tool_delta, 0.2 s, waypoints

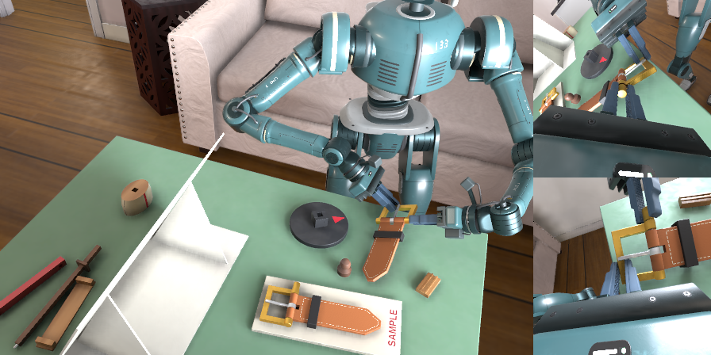R 337 950 930, 73 56 -39, -47 0 -88, 12. L 375 917 846, -77 48 42, 63 65 42, 14. Base. Camera 979, 0 67 74, 100 0 0

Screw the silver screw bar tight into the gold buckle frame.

R500500500500500500488 L500500498500500554486 B500500500
